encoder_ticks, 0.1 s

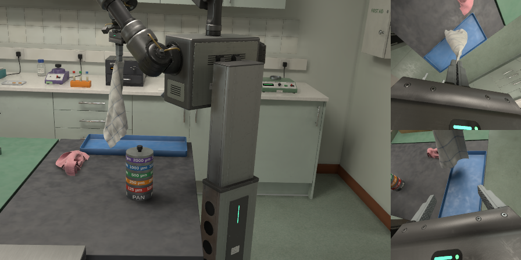R joints 88 39 -103 131 -30 -19 92, 425 -35 270, 18 73 -66, 97 -24 -1, 97. L joints 141 21 -126 107 -63 41 -96, 488 193 464, 0 1 -100, 100 6 0, 2. Torso joints 896. Base. Camera -1247 1080 743, 75 -59 -30, -60 -80 5
3046,2493,874,3542,1705,1836,3095,97,3651,2285,617,3261,1328,2510,955,2,896,0,0,2048

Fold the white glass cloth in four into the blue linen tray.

2983,2487,886,3485,1767,1867,3000,64,3655,2280,608,3259,1339,2513,852,0,896,0,0,2048
